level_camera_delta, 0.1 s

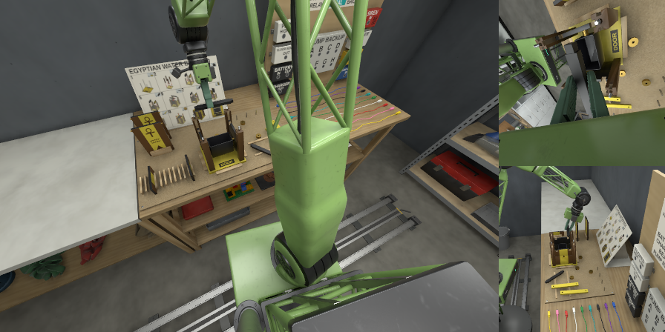R -145 370 540, 15 92 -37, -32 40 86, 20. Camera 599, 0 81 59, 100 0 0

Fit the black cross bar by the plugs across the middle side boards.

R488533495497495500480
